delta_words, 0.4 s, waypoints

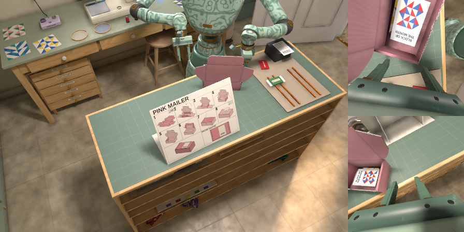R 16 1090 1200, 11 74 -66, -99 1 -15, 45. L 350 1114 1154, -2 100 -7, 3 7 100, 84. Base. Camera 1220, -3 81 59, 100 4 0

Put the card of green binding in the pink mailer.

R right 0 tipaway 0 L right 124 down 2 near 26 tipaway 2 ccw 13 tipright 3 close 6 B500500500
